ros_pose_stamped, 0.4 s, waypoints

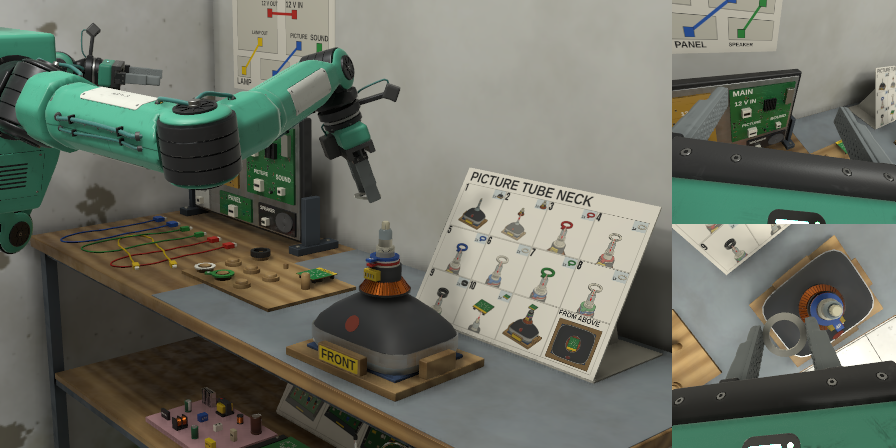R 519 -518 278, 32 -14 -94, -41 -91 -1, 43. L 556 259 398, 85 -52 -10, -52 -85 -2, 110. Base. Camera -538 -1754 637, 61 76 -25, 78 -62 0
right_pose: {position: {x: 0.5193, y: -0.5180, z: 0.2784}, orientation: {x: 0.962, y: -0.207, z: 0.175, w: 0.034}}
right_gripper: {position: 0.0429}
left_pose: {position: {x: 0.5561, y: 0.2588, z: 0.3978}, orientation: {x: 0.713, y: -0.207, z: 0.647, w: 0.174}}
left_gripper: {position: 0.1100}
base: {forward: 0.0000, left: 0.0000, turn_left: 0.000}

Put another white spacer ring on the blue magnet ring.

right_pose: {position: {x: 0.5085, y: -0.5804, z: 0.2631}, orientation: {x: 0.960, y: -0.216, z: 0.176, w: 0.037}}
right_gripper: {position: 0.0330}
left_pose: {position: {x: 0.5562, y: 0.2588, z: 0.3977}, orientation: {x: 0.712, y: -0.207, z: 0.648, w: 0.174}}
